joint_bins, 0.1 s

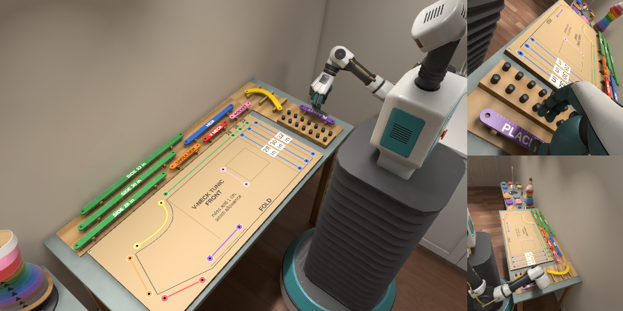R joints 14 30 103 72 -105 -69, 403 -263 82, 0 3 -100, 0 100 3, 33, tips 15 23 124, 24 71 125, 6 71 125, -10 40 66, -21 39 59. Torso joints 405. Base. Camera -155 1017 1248, 42 -51 -75, -77 -64 0

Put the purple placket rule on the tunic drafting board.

128 128 129 128 128 128 87 128 128 128 128 128 128 128 128 128 128 128 128 128 128 128 128 128 128 128
